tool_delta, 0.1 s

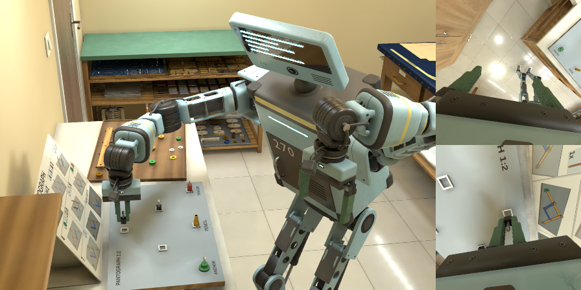R -274 992 1374, -1 100 1, -99 -1 -14, 15. L 239 678 994, 0 100 0, -61 0 79, 110. Base. Camera 1067, 1 47 88, 100 -1 0

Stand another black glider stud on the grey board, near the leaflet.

R501500515494495500493 L500500500 B500500500
